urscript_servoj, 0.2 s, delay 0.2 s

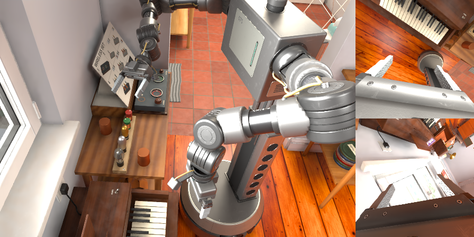R joints 74 37 -92 117 -10 -34 -78, 578 -19 1198, 61 70 -36, -64 71 30, 110. L joints -43 130 24 114 -54 15 142, 450 445 1169, 0 0 -100, 0 -100 0, 110. Torso joints 923. Base. Camera 670 821 1941, -24 -65 -73, -96 28 6
servoj([1.2955, 0.6475, -1.6119, 2.0481, -0.1710, -0.5943, -1.3550]) # right
rq_move(0) # right
servoj([-0.7583, 2.2744, 0.4153, 1.9845, -0.9502, 0.2701, 2.4786]) # left
rq_move(0) # left
set_torso([0.923])
set_base([0.000, 0.000, 0.0000])

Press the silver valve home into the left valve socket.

servoj([0.9908, 0.4541, -1.3206, 1.9136, 0.0108, -0.8363, -0.8984]) # right
servoj([-0.7560, 2.2745, 0.4154, 1.9854, -0.9514, 0.2714, 2.4790]) # left
set_base([0.000, 0.000, 0.0002])
